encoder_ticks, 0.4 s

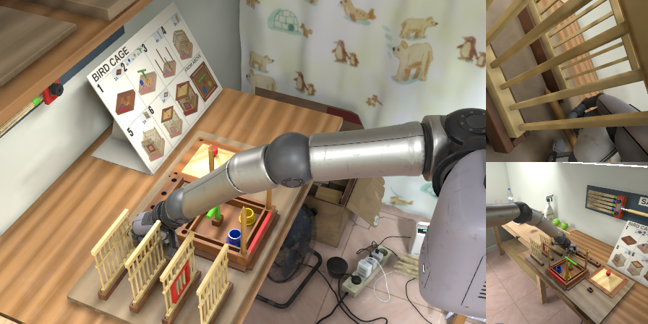R joints 85 -9 -23 47 1 -5 13, 654 -196 15, -1 -24 -97, 100 -2 -1, 16, tips 14 19 90, 14 59 91, 5 36 63, -8 34 55. Torso joints 824. Base. Camera 278 583 1019, 15 -73 -67, -98 -21 0
3018,1942,1788,2583,2060,1990,2196,16,14,19,90,14,59,91,5,36,63,-8,34,55,824,0,0,2048

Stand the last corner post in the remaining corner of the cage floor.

3020,1943,1790,2585,2059,1988,2194,12,15,23,90,14,56,92,5,36,63,-8,33,56,824,0,0,2048
